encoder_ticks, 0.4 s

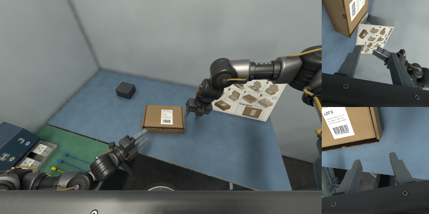R joints 93 31 -107 111 -64 -2 -9, 482 -160 211, 2 18 -98, -4 -98 -18, 50. L joints 19 45 -90 132 41 -22 -64, 377 77 207, 71 -68 -19, 25 -1 97, 50. Torso joints 864. Base. Head 0 52. Camera 125 0 753, 62 0 -79, 0 -100 0
3101,2396,833,3306,1318,2023,1949,50,2266,2560,1023,3545,2516,1799,1319,50,864,0,0,2048,2049,2639

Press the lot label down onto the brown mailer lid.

3131,2458,839,3361,1292,2046,1945,50,2266,2562,1023,3545,2516,1805,1321,50,864,0,0,2048,2049,2639
